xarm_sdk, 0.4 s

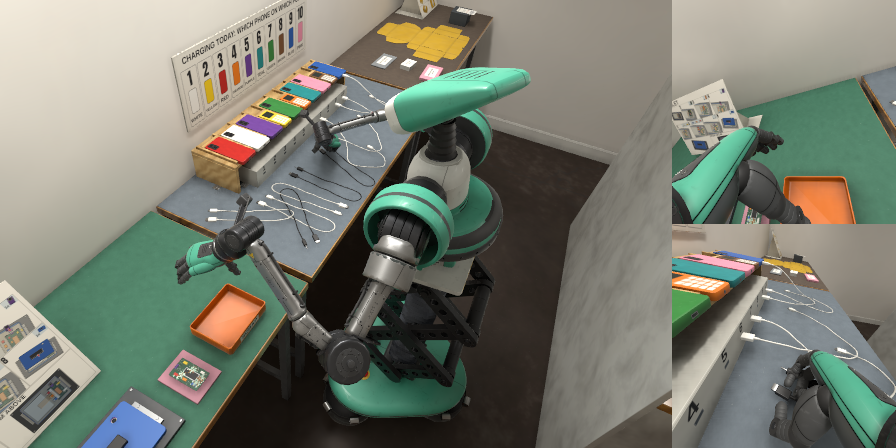R 551 -349 27, 42 -11 -90, -26 -97 0, 11, tips 17 28 107, 18 66 108, 6 43 74, -10 40 66, -22 40 59. L 436 428 202, 7 -16 -98, -91 -42 0, 96, tips 15 12 123, 21 -106 124, 4 -106 125, -13 -107 122, -28 -104 102. Base. Camera -58 876 1014, 27 -64 -72, -89 -45 6
right.set_servo_cartesian([551.0, -348.6, 26.7, 179.9, -25.5, -14.8])
right.set_gripper_position(99)
right.move_thumb(17.4, 28.4, 106.6)
right.move_index(17.8, 65.8, 108.3)
right.move_middle(6.3, 43.4, 74.1)
right.move_ring(-9.9, 40.4, 65.7)
right.move_little(-21.9, 39.5, 58.8)
left.set_servo_cartesian([436.1, 428.3, 202.5, 179.8, -10.2, -64.9])
left.set_gripper_position(850)
left.move_thumb(15.1, 12.0, 123.1)
left.move_index(21.1, -105.7, 124.2)
left.move_middle(4.0, -106.2, 125.3)
left.move_ring(-12.5, -106.9, 121.5)
left.move_little(-28.1, -104.4, 102.2)
base.move(0.0, 0.0, 0.0)

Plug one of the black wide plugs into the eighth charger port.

right.set_servo_cartesian([548.8, -352.7, 23.7, 177.9, -25.5, -13.9])
right.set_gripper_position(98)
right.move_thumb(17.5, 28.5, 106.5)
right.move_middle(6.3, 43.2, 74.1)
right.move_ring(-10.0, 40.3, 64.9)
right.move_little(-21.7, 39.5, 59.0)
left.set_servo_cartesian([435.9, 428.3, 202.8, 179.9, -10.2, -64.9])
base.move(0.1, 0.0, 0.0)
